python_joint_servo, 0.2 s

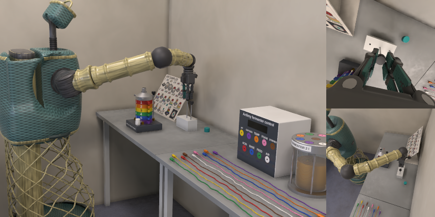R joints 112 34 65 84 -70 -80 43, 857 -183 216, 0 0 -100, 1 -100 0, 22. Torso joints 570. Base. Camera -618 -2487 780, 48 85 -23, 87 -49 2
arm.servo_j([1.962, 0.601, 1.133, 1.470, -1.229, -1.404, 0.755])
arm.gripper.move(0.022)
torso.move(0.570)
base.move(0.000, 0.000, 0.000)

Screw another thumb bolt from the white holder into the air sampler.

arm.servo_j([2.001, 0.597, 1.153, 1.454, -1.203, -1.457, 0.747])
arm.gripper.move(0.015)
